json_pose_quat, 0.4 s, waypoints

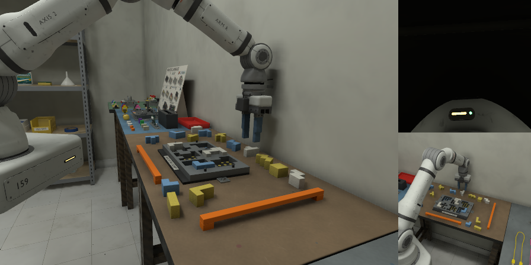R 671 230 60, 1 -1 -100, 50 -87 1, 43. Camera 583 -454 221, -9 97 -22, 99 10 2
{"arm": {"position": [0.671, 0.230, 0.060], "rotation": [0.005, 0.967, 0.256, 0.002], "gripper": 0.043}}

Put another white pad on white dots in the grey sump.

{"arm": {"position": [0.673, 0.231, 0.035], "rotation": [0.004, 0.966, 0.258, 0.004]}}
